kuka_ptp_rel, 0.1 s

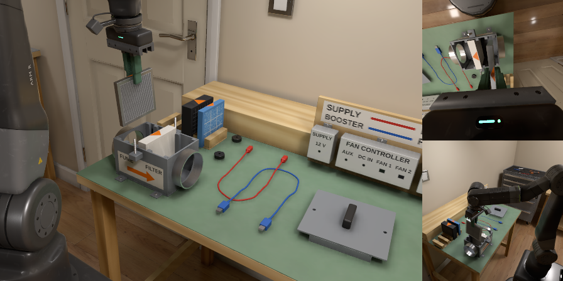R joints -27 16 85 -2 75 -150, 477 126 258, 8 0 -100, 5 100 0, 11. Torso joints 387. Base. Camera -202 -552 588, 74 48 -47, 56 -82 4

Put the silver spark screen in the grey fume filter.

PTP_REL {A1 -0.06, A2 0.18, A3 0.74, A4 0.05, A5 -0.91, A6 -0.62}
GRIP(0.4)
